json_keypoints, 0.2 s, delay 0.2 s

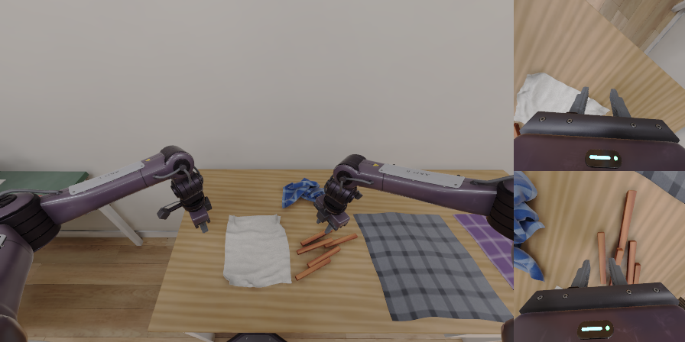R 492 -246 889, 1 0 -100, -89 -45 -1, 34. L 481 190 922, 0 0 -100, 86 50 0, 40. Base. Head 0 45. Camera 138 -1 1531, 70 0 -71, 0 -100 0
{"right": {"points": [490.5, -245.6, 1009.2, 516.1, -233.9, 889.5, 467.8, -258.5, 889.0]}, "left": {"points": [481.2, 189.6, 1042.4, 506.9, 204.8, 922.4, 455.1, 174.5, 922.5]}, "base": [0.0, 0.0, 0.000], "head": [-0.002, 0.786]}

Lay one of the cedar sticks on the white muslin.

{"right": {"points": [490.5, -249.9, 1009.9, 514.8, -237.9, 889.9, 465.9, -261.5, 889.9]}, "left": {"points": [481.5, 189.8, 1043.0, 507.3, 204.9, 922.9, 455.5, 174.5, 923.0]}, "head": [-0.001, 0.786]}
